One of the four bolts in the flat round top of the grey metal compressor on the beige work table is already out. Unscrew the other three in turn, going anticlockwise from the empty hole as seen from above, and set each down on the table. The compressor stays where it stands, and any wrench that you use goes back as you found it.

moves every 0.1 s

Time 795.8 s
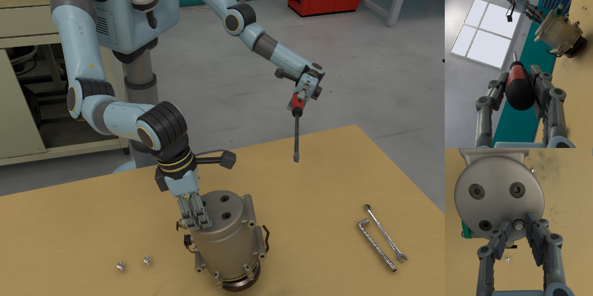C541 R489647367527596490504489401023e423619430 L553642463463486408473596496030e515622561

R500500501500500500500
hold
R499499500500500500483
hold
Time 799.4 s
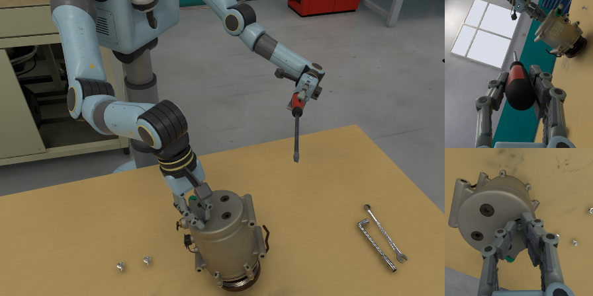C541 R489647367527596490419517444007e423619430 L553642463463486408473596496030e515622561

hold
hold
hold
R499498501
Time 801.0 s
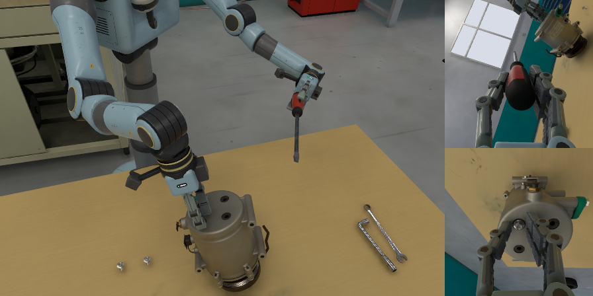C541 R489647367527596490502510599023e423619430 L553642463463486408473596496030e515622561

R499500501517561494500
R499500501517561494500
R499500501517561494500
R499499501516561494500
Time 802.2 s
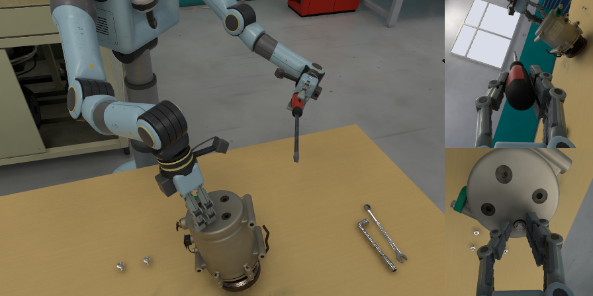C541 R489647367527596490546478414023e423619430 L553642463463486408473596496030e515622561

R500499500513548495500
R500500500507526497500
hold
R499500501
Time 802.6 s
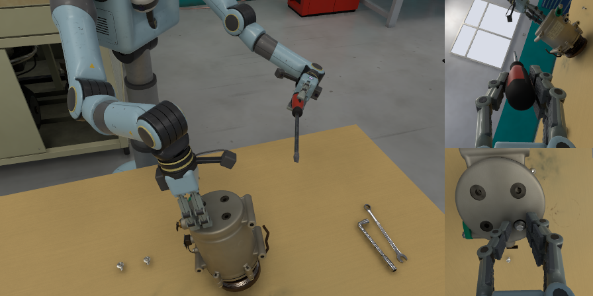C541 R489647367527596490504488401023e423619430 L553642463463486408473596496030e515622561

hold
R499499501500500500483
hold
hold
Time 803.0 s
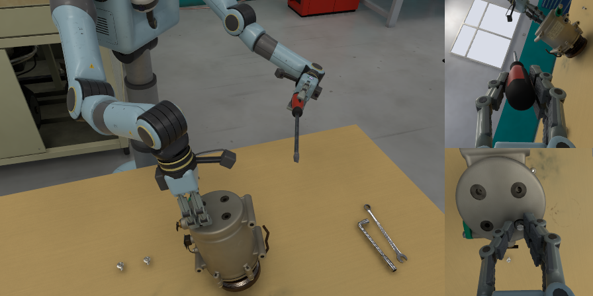C541 R488647367527596490504488401009e423619430 L553642463463486408473596496030e515622561

hold
R500499500499496500500
R499499500494477502500
R499499500488455504500
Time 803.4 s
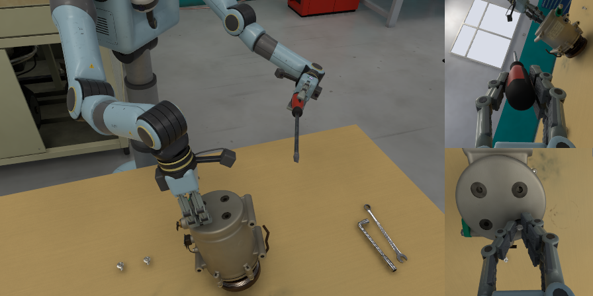C541 R488647367527596490515486402007e423619430 L553642463463486408473596496030e515622561

R499499500484442506500
R499499500483439506500
R500498500484439506500
R500498500484439506500
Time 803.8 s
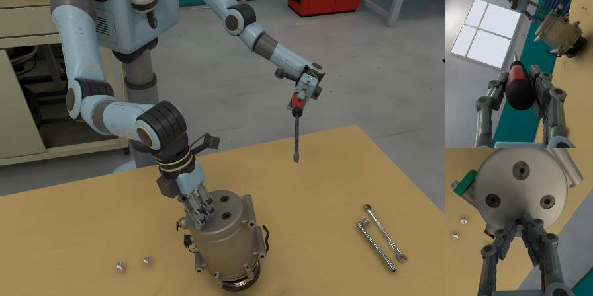C541 R488648367527596490581472449007e423619430 L553642463463486408473596496030e515622561

R500498500484439506500
R500498500483439505500
R500498500483439505500
R500498500483439506500
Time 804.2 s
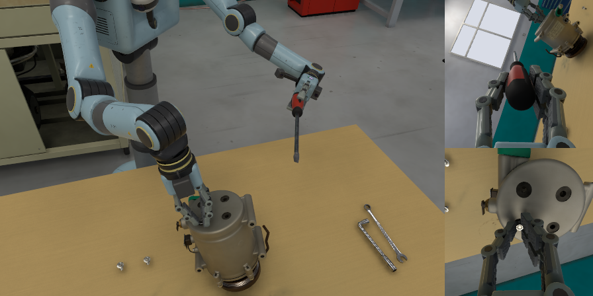C541 R488647367527596490592477532007e423619430 L553642463463486408473596496030e515622561

R500498500483439506500
R500498500483439506500
R500498500483439506500
R500498500484439506500
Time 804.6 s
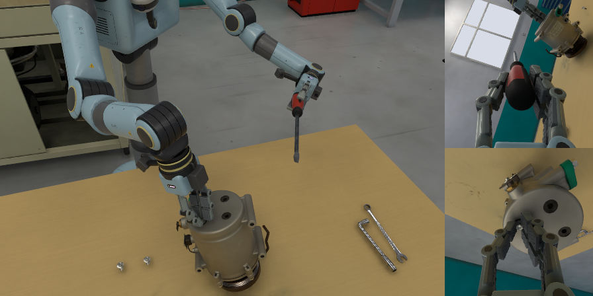C541 R488647367527596490537499593007e423619430 L553642463463486408473596496030e515622561

R500498501484439506500
R500498501483439506500
R500498501483439505500
R500499501483439505500
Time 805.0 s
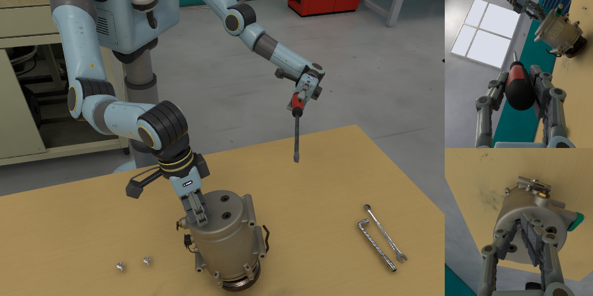C541 R489647367527596490456521587007e424619430 L553642463463486408473596496030e515622561

R500499501484439506500
R500499501483439506500
R500499501483439506500
R499499501483439506500
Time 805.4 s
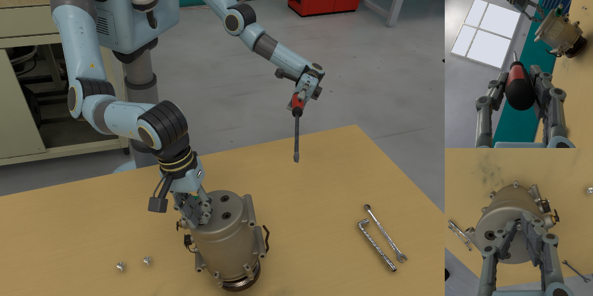C541 R489647367527596490406528519007e424619430 L553642463463486408473596496030e515622561

R499499501484439506500
R499499501485443505515
R499499501490462503500
hold
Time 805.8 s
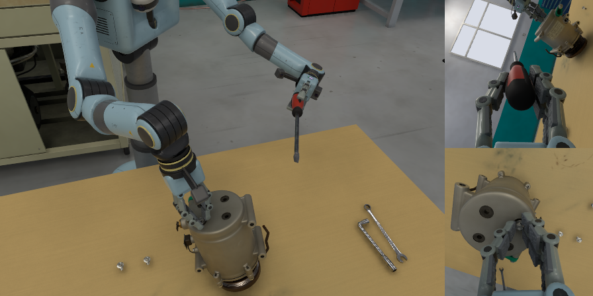C541 R489647367527596490417518447014e423619430 L553642463463486408473596496030e515622561

R500499501499497500500
R500499500501503500500
R500499500506523498500
R500499500512545496500
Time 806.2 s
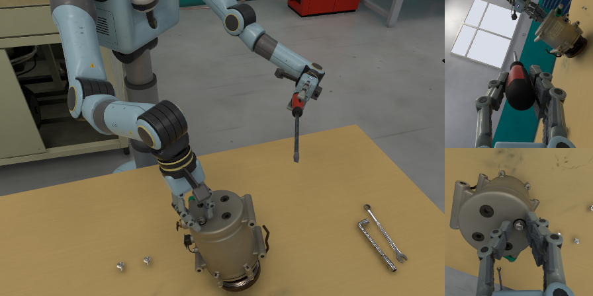C541 R489647367527596490414520454022e424619430 L553642463463486408473596496030e515622561

R499500500516558494500
R499499500517561494500
R499499500517561494500
R500499500516561494500
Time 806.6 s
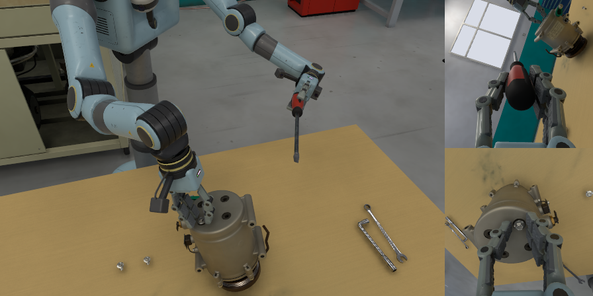C541 R489647367527596490411529536022e424619430 L553642463463486408473596496030e515622561

R499500500516561494500
R499500500517561494500
R499499500517561494500
R499499501517561494500
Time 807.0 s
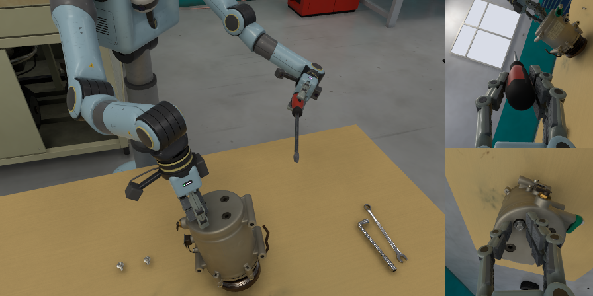C541 R488647367527596490471518594022e423619430 L553642463463486408473596496030e515622561

R499499501517561495500
R499499501517561494500
R500499501516561494500
R499500501516561494500
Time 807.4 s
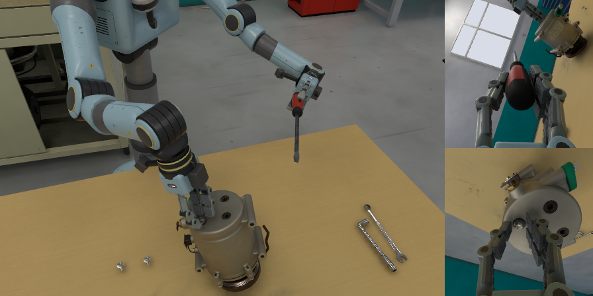C541 R488647367527596490552494585022e423619430 L553642463463486408473596496030e515622561

R499499501517561494500
R499499500517561494500
R500499501517561494500
R500499501517561494500
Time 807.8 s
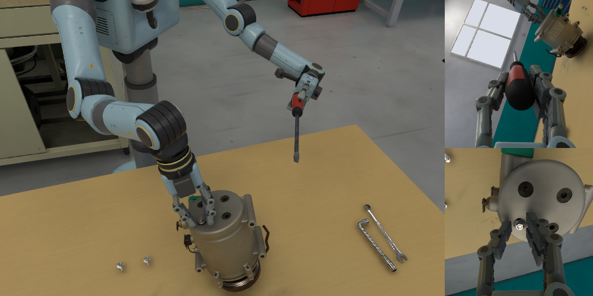C541 R488647367527596490596475515022e423619430 L553642463463486408473596496030e515622561

R500499501516561494500
R499499501516561494500
R500500501516561494500
R500499501517561494500
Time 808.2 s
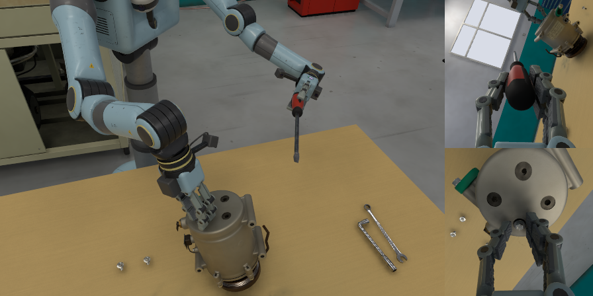C541 R488647367527596490571473435022e423619430 L553642463463486408473596496030e515622561

R500499501517561494500
R500499501515557494500
R500500500510537496500
R500499500504516498500
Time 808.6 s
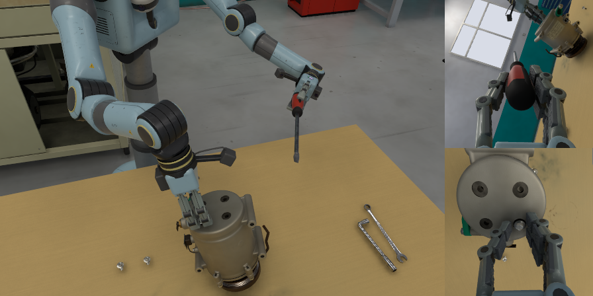C541 R488647367527596490507488401022e423619430 L553642463463486408473596496030e515622561

hold
R499499501
hold
R499499501500499500484
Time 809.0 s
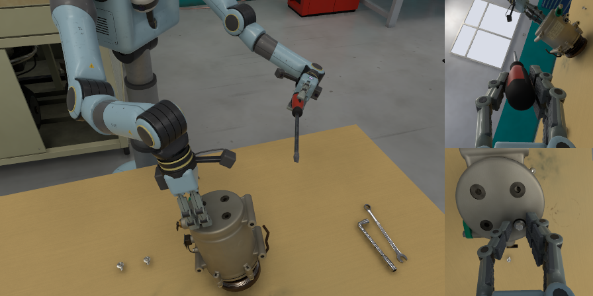C541 R488647367527596490504488401022e423619430 L553642463463486408473596496030e515622561

hold
R500499500500500500500
hold
hold
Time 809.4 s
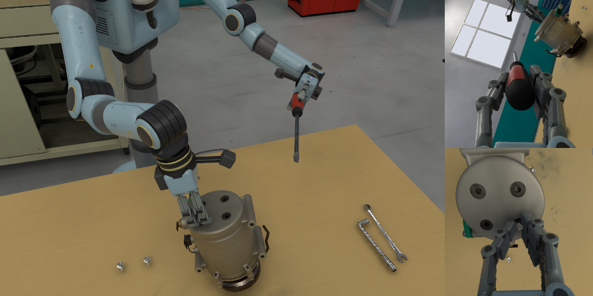C541 R488647367527596490504489401007e423619430 L553642463463486408473596496030e515622561

hold
R500499501497487501497
R500499501491465503500
R499500500485447505500
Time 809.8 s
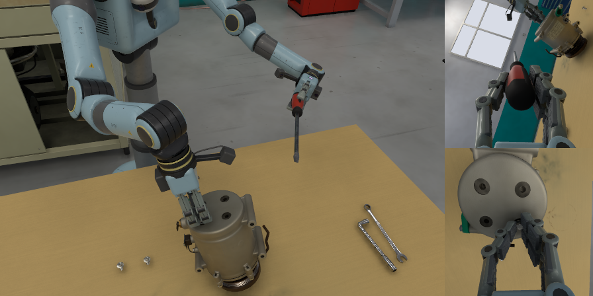C541 R488647367527596491515486402007e423619430 L553642463463486408473596496030e515622561

R499500500483440506500
R500499500483439506500
R500499500484439506500
R500499500484439506500
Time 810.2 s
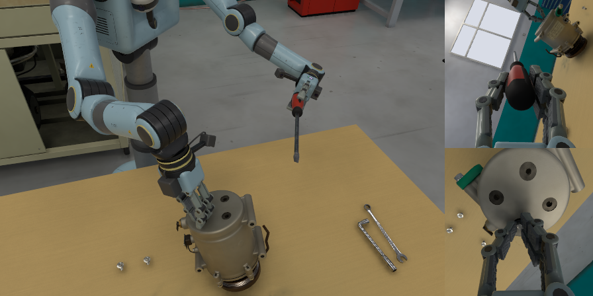C541 R488647367527596490586472458007e423619430 L553642463463486408473596496030e515622561

R500499500484439506500
R500499500484439506500
R500499500484439505500
R500499500483439505500
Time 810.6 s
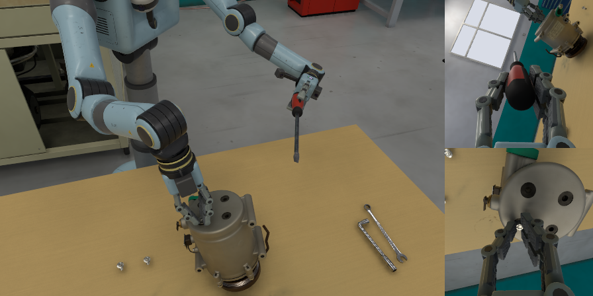C541 R488647367526596490592478532007e423619430 L553642463463486408473596496030e515622561

R500499500483439505500
R501499500483439506500
R501499500484439506500
R501499501484439506500
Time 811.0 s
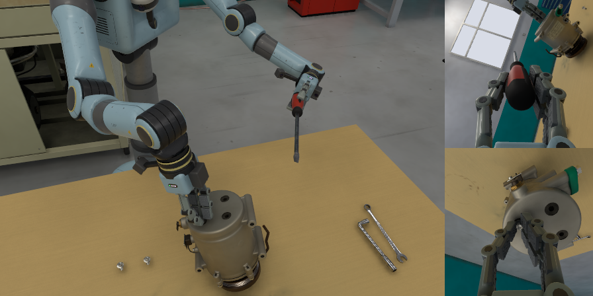C541 R488647367527596490527502596007e424619430 L553642463463486408473596496030e515622561

R500499501483439506500
R500499501483439506500
R500500501483439506500
R500500501484439506500
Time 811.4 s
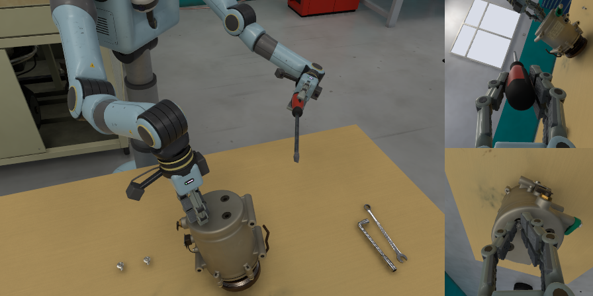C541 R489647367527596490456521587007e424619430 L553642463463486408473596496030e515622561

R500500501484438506500
R500500501484438506500
R499500501484439506500
R499500501484439505500
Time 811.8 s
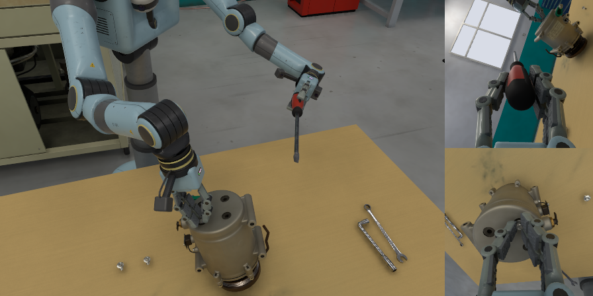C541 R489647367526596490404527508007e424619430 L553642463463486408473596496030e515622561

R499500501484439505500
R499500501487451504516
R499500501493474503500
R500499500498492501500
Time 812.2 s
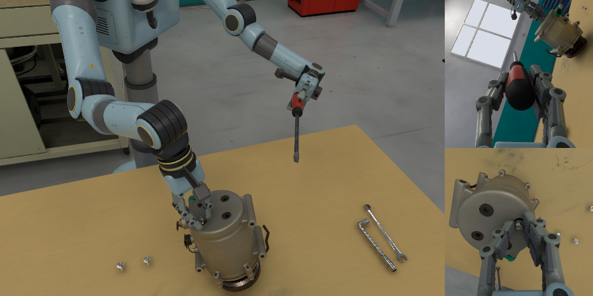C541 R488647367527596490418517445020e423619430 L553642463463486408473596496030e515622561

hold
R500499500503513498500
R499499501509535496500
R499499500514553495500
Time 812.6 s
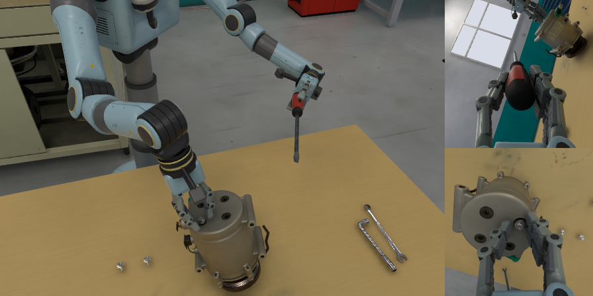C541 R489647367527596490414520454023e423619430 L553642463463486408473596496030e515622561

R500499500516560494500
R500499500517561494500
R500499500517561494500
R499499500517561494500
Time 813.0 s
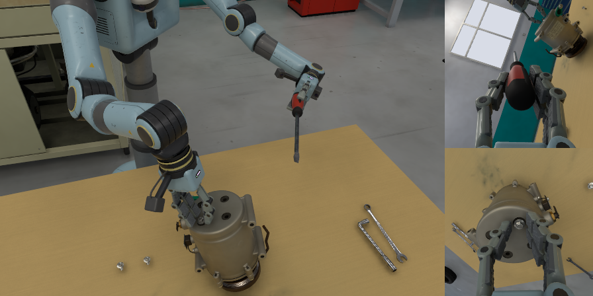C541 R489647367527596490416528545023e424619430 L553642463463486408473596496030e515622561

R499500500516561495500
R499500500516561495500
R499499500516561494500
R499499501517561494500
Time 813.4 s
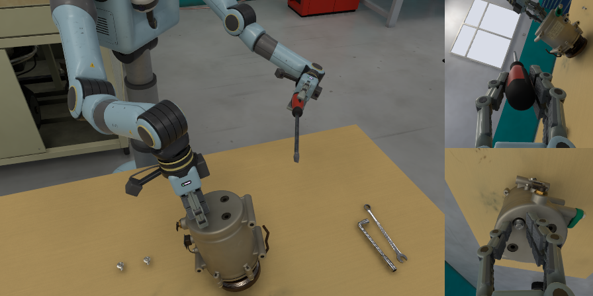C541 R489647367527596490481515597023e424619430 L553642463463486408473596496030e515622561

R499499501517561494500
R499499501517561494500
R499500501516561494500
R499500500516561494500
